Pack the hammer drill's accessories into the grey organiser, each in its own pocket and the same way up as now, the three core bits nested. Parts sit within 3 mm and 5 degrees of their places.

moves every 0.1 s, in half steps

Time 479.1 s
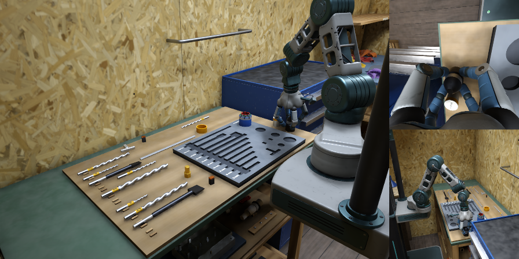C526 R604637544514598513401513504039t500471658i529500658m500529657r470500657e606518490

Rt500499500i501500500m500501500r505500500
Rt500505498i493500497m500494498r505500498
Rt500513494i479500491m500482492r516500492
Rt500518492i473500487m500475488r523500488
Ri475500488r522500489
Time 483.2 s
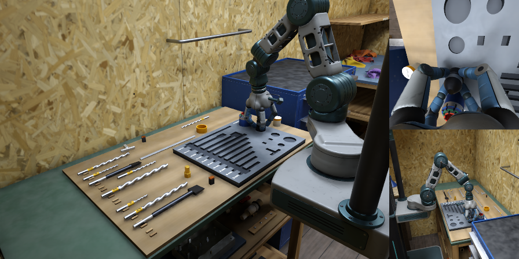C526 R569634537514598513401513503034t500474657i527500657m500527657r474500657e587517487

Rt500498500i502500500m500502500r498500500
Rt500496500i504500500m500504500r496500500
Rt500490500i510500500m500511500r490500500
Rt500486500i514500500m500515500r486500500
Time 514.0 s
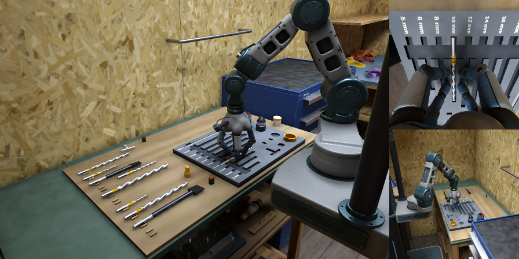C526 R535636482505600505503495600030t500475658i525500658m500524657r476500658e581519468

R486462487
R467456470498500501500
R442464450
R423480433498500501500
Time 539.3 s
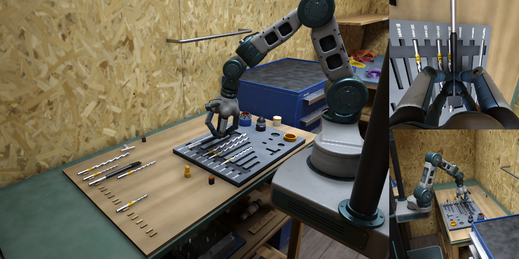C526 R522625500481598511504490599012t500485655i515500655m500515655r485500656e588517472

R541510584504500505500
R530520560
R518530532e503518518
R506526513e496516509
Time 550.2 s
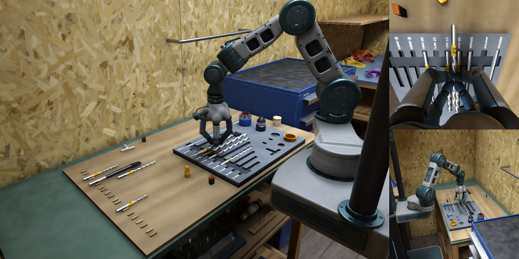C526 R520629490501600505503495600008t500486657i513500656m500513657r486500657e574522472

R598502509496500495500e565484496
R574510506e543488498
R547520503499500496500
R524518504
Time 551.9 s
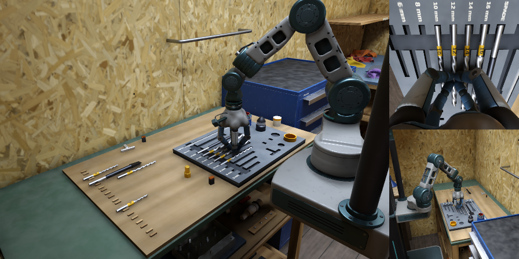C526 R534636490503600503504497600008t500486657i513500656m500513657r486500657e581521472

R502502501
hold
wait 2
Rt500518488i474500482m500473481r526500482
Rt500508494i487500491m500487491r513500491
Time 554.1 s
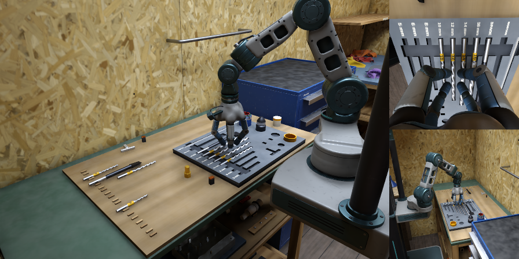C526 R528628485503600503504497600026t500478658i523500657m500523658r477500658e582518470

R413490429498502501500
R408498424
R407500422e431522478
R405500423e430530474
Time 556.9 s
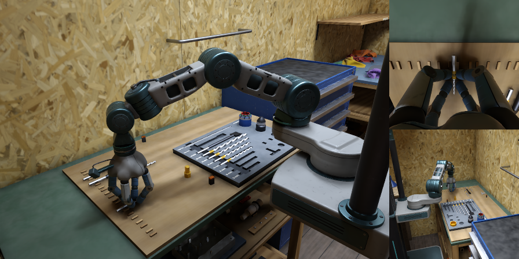C526 R451641422501600500502500600019t500481657i520500657m500519656r481500656e516550441

R502504499m500502501
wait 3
Rt500504500i495500500m500495500r504500501
hold
Rt500505500i495500500m500495500r504500500
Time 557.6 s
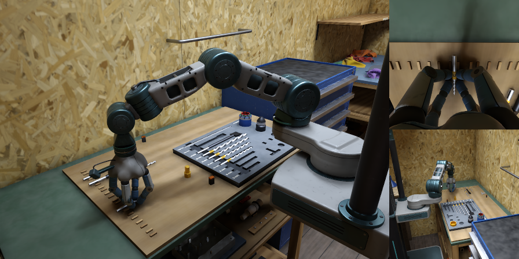C526 R451641422500600500502500600016t500482657i518500658m500518657r482500658e516550441

Rt500505500i494500500m500495500r505500500
Rt500499500i499500500m500495500r506500500
R501500502500498500500t500499500m500495500
Rm500495500r506500500
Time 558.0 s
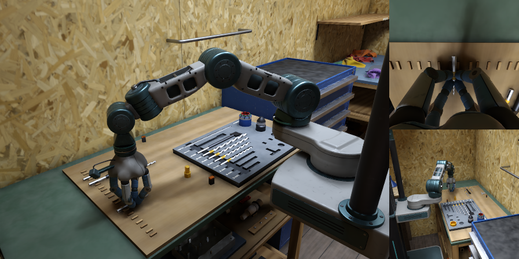C526 R451641422500600500502500600011t500483658i516500658m500513658r487500658e516550441

Rt500505498i491500496m500495497r506500497
Rt500507497i489500495m500493495r508500495
hold
Ri493500497m500495497
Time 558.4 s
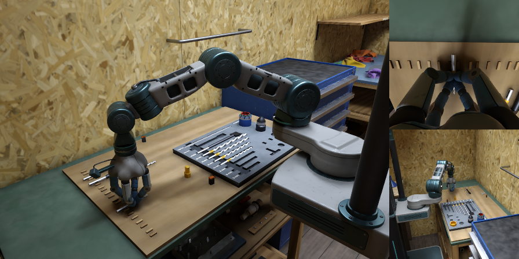C526 R451641422500600500502500600004t500487656i512500657m500510656r490500656e516550441

hold
R502502501
R509502508
R515502515
R519502517
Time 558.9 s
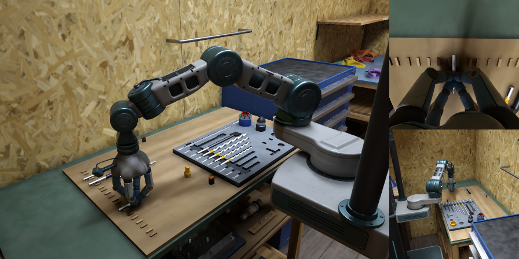C526 R453641424500600500502500600005t500487656i512500657m500511656r490500656e517549442

R519502517i493500497m500494497r506500497
R517502516
R512502513
R506502507t500505498i491500496m500492496r508500496
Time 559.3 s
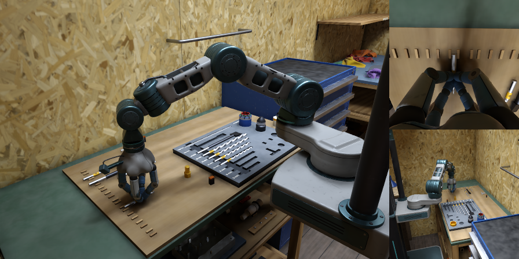C526 R456641427500600500502500600005t500487656i512500657m500510656r490500656e520547444

Ri490500495m500491495r509500495
Rt500506497i489500494m500490494r510500494
Rt500507497i488500494m500489494r511500494
Rt500507496i488500493
Rt500503498i493500495m500494496r506500496
Rt500497500i502500499m500503500r497500500
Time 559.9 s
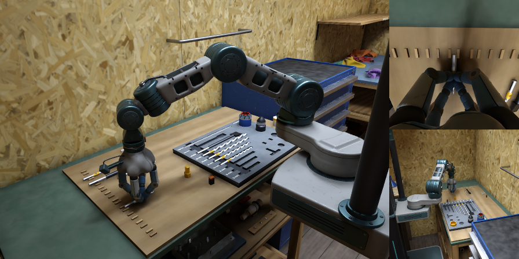C526 R456641427500600500502500600004t500487656i512500656m500510656r490500656e520547444

Rt500493501i508500501m500510501r490500501
Rt500492502i509500502
Rt500493502i509500502
R500496500t500497501i504500501
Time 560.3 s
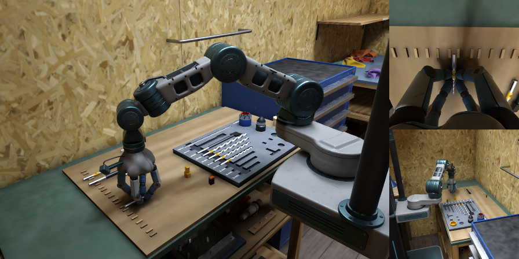C526 R456641427500600500502500600021t500479658i520500658m500519657r481500657e520547444

R500482500t500500499i501500500
R498468499t500501500
R491472492t500501500
R488486487
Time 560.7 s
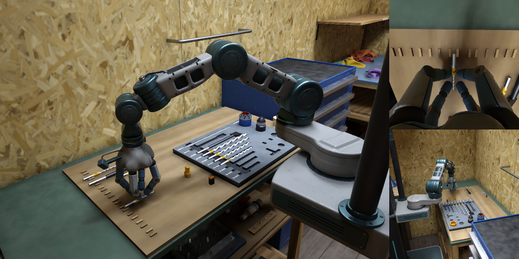C526 R456637426500600500502500600022t500479658i521500658m500520657r480500657e520545444

R491496490
hold
hold
R500500500
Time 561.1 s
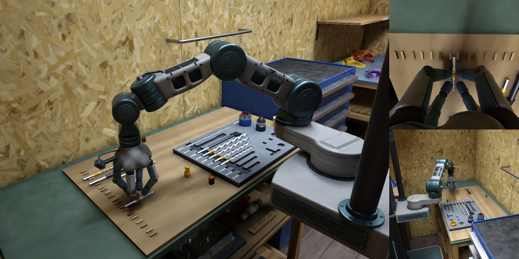C526 R455636425500600500502500600022t500480658i521500658m500520657r480500657e519545443

hold
R497506497500502500500
R494518493
R491524492500502500500
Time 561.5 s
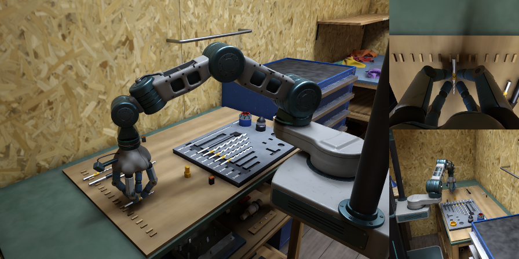C526 R454639424501600500502500600022t500480658i521500658m500520657r480500657e518547443

R495524495e495518497
R500516500e498516501
R502508501
hold
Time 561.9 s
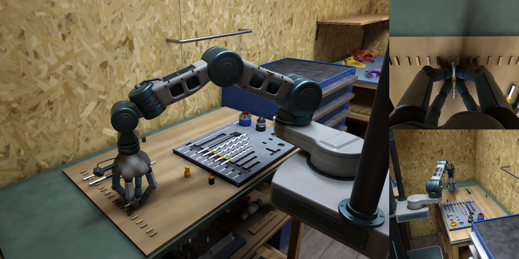C526 R453641424500600500503500600022t500480658i521500658m500520657r480500657e518549442

hold
hold
Rt500505500i494500500m500496501r504500501
hold
Rt500506500m500496500r505500500
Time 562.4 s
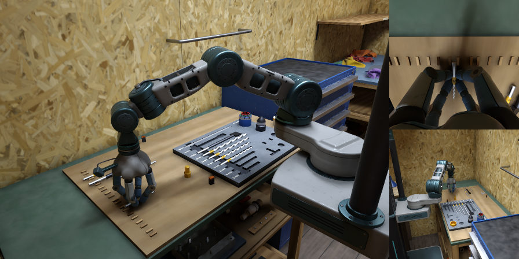C526 R453641424500600500503500600015t500483658i517500658m500517658r483500658e518549442

Rt500506500i494500500m500494500r506500500
Rt500501499i498500499m500498499r502500499
Rt500505497i490500495m500491496r508500496
Rt500505496
hold
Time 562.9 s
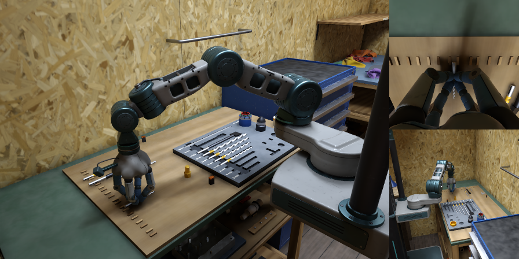C526 R453641424500600500503500600006t500487656i512500656m500513656r487500656e518549442

R500502500i495500498m500496498
Ri494500497m500494497r506500497
R500500500t500504498i493500496m500493496r508500496
R500488500t500505497i491500495m500492495r509500495
R504472501t500506498i490500495m500491495r510500495
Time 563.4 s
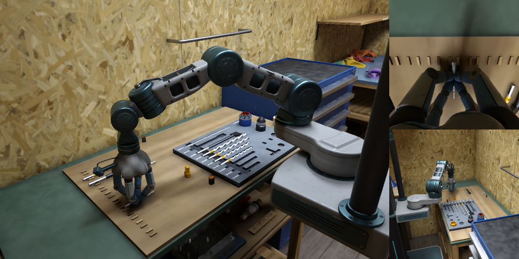C526 R453640424501600500503500600006t500487656i512500656m500512656r488500656e518549442

R519454507t500507497i489500494m500489494r511500494
R540448516i488500493m500488493r512500493
R570456528501500498500t500508495i487500492m500487492r513500492
R596470537503500497500t500509495i485500492m500486492r515500492
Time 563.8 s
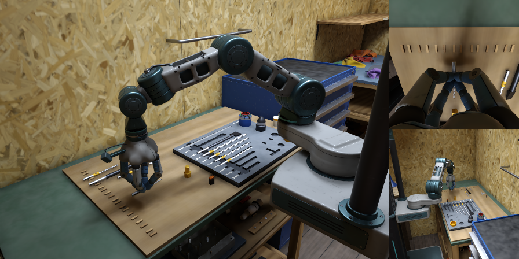C526 R462631427500600501503499600006t500488656i512500656m500512656r488500656e526541445

R610484542503500495500t500510495i484500491m500485492r516500491
R614494544503500495500t500510494i483500490m500484490r517500490
R614500544505500495500t500511494i482500489m500483490r518500489
R616500544505500495500t500512493i481500488m500482489r519500488e585466522
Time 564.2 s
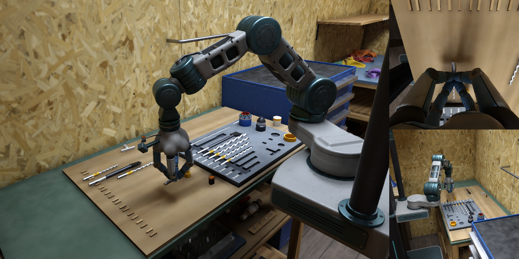C526 R485629436503600503503497600006t500488656i512500656m500512656r488500656e545530451

R616498544504500493500t500513493i480500488m500481488r520500488
R616498544504500493500t500513492i479500487m500480487r521500487
R614500544505500495500t500514492i478500486m500479486r522500486
R614500544505500495500t500515491i477500485m500478485r523500485
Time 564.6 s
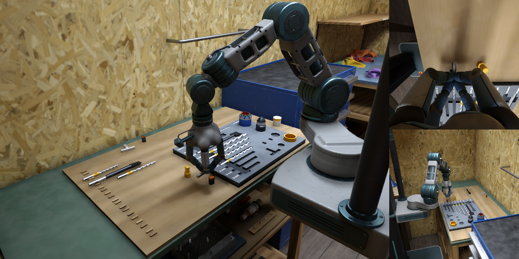C526 R510629445506600506503493600005t500488656i512500656m500512656r488500656e563522455

R614500544504500493500i476500484m500477485r524500484
R611500541504500493500t500516490i475500483m500476484r525500483
R598502537t500517490i474500482m500475483r526500482
R584506532t500518489i473500481m500474482r527500481
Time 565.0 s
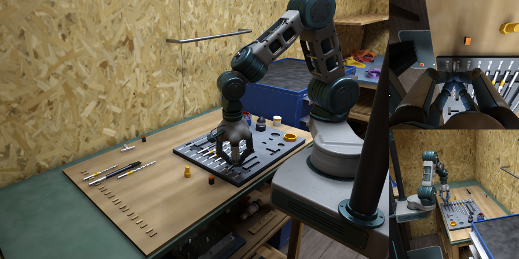C526 R533629454509599509502491600005t500488656i512500656m500512656r488500656e580516458

R557514523501500498500i472500480m500473481
R533520514
R514516504501500498500
hold
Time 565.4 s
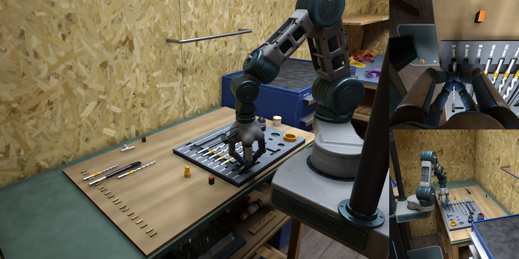C526 R542633457510599510502490599005t500488656i512500656m500512656r488500656e584515459

R500500500
hold
hold
R500506500
R498512501499498498500
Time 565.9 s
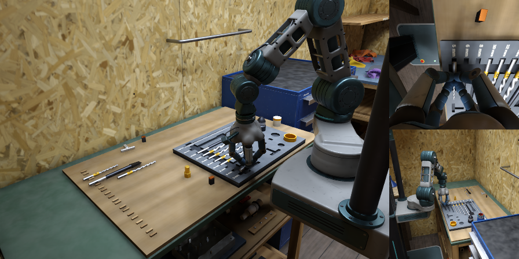C526 R542633457510599510502490599005t500488656i512500656m500512656r488500656e583516459

R498514501
R498514499
R499510496
R497504497501500502500
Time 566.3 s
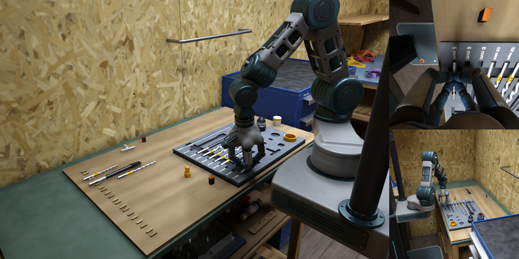C526 R541636457511599510501490600005t500488656i512500656m500512656r488500656e581517458

R496500499499500502500
R498498501497500505500
R498498501497500505500
R499500498
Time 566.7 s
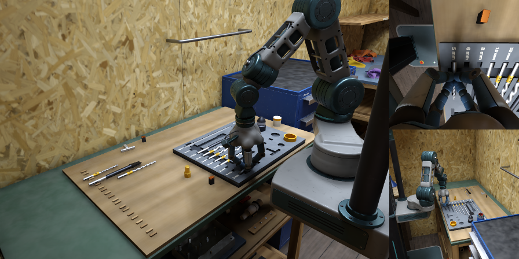C526 R541636457509599509502491600005t500488656i512500656m500512656r488500656e582516459

R499500498
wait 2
Rt500516490i475500482m500476483r525500483
Rt500505496i488500492m500489493r511500492
Rt500493500i505500499m500505499r495500499
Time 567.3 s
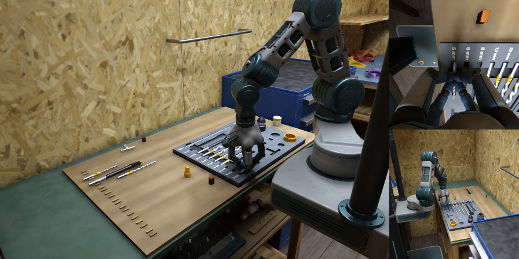C526 R541636457508599508502491600006t500488655i512500656m500512655r488500656e582516459

Rt500489502i511500502m500512502r488500502
R499500498t500487502i513500502m500513502r487500502
Rt500493502i509500503
Ri504500501m500504501r496500501
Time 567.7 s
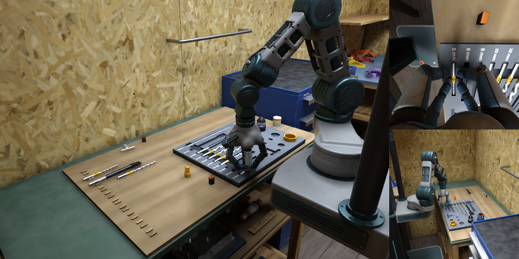C526 R541636457508599508502492600029t500476657i523500657m500523657r477500657e582516459

Rt500501500m500500501
hold
Rm500499500r501500500
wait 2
R498490501
R496474499499498498500
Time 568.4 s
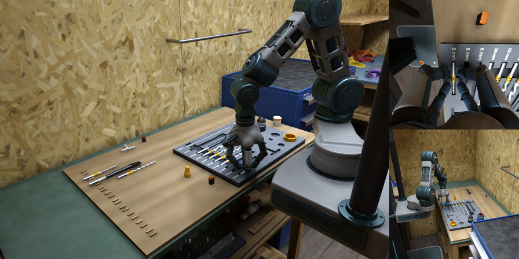C526 R541635457508599508501492600028t500476657i524500658m500523657r476500657e582516459

R477466494496486499500
R448470486494464502500
R426480481492446502500e470510498
R420490481490436503500
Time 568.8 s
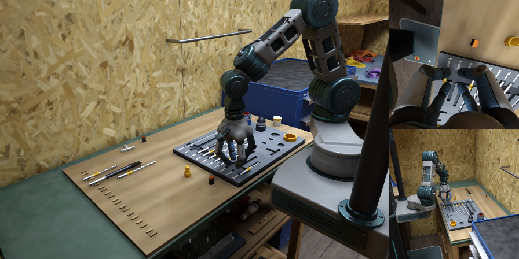C526 R529629454506600505473496596028t500476657i524500658m500523657r476500657e580516459

R424496482491434505500
R422500481491438507500
R431504482493448504500
R446506486495462504500
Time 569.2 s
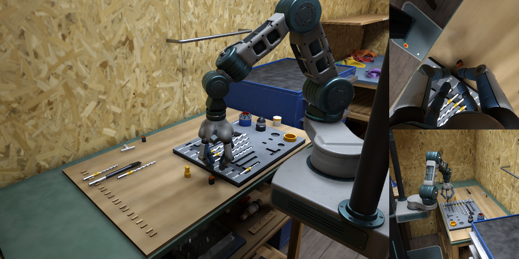C526 R514629450502600501436500577028t500476657i524500658m500523657r476500657e570519459

R466506491497478503500
hold
R498500501
hold
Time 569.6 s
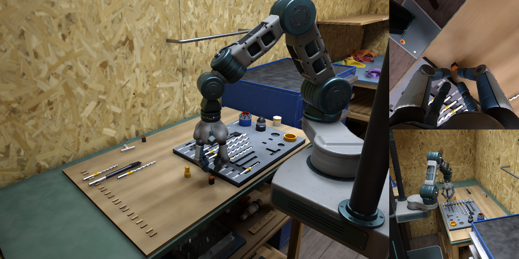C526 R511630449500600500431500572028t500476657i524500658m500523657r476500657e566520459

hold
R500510485501508502500
R499522475500516500500
R500532477500514500500
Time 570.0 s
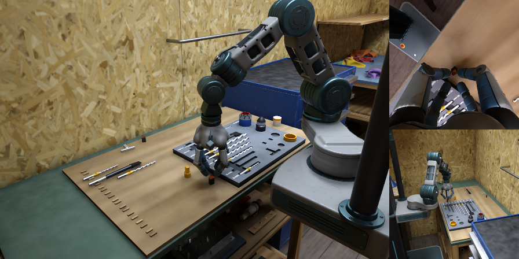C526 R511632447500600500435500576028t500476657i524500658m500523657r476500657e565521458

R499534490500508500500
R501530498
R500522500
R500512500
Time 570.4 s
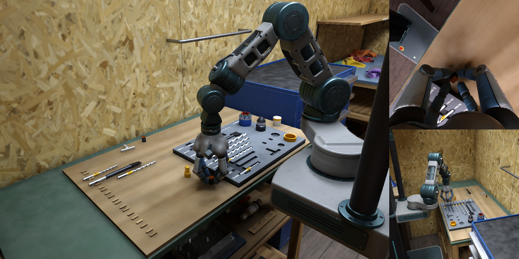C526 R511639445500600500438500578028t500476657i524500658m500523657r476500657e561523457

hold
hold
Rt500505500i494500500m500495500r505500500
hold
Rt500505500i494500499m500495500r505500500
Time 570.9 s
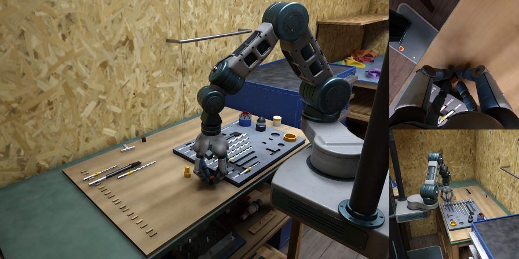C526 R511639445500600500438500578024t500479657i522500658m500522657r478500658e561523457

Rt500505500i494500499m500495500r505500500
Rt500505500i494500500m500495500r505500500
Rt500505500m500495500r505500500
Rt500505500i501500500m500495500r501500500
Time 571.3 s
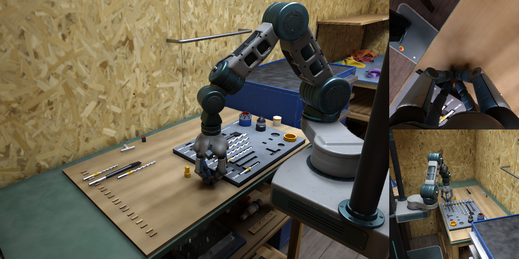C526 R511639445500600500438500578011t500485658i516500658m500515658r483500658e561523457

Rt500501500i501500499m500495500r500500499
Rt500501499i496500498m500498499r504500498
Rt500506497i488500495m500492495r511500495
Rt500511494i482500492m500486491r517500492
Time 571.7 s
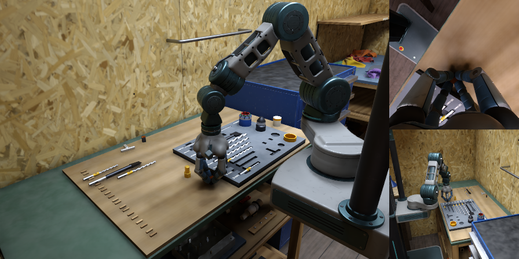C526 R511639445500600500438500578008t500486658i515500658m500513658r484500658e561523457

Rt500513493i480500489m500482489r520500489
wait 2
Rt500511494r519500490
hold
R500498500
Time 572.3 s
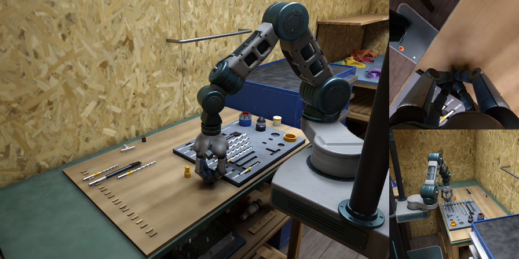C526 R511639445500600500438500578006t500488657i514500658m500512657r485500657e561523457

R500486500
R503472503
R515460517502508499500
R533456534502516499500
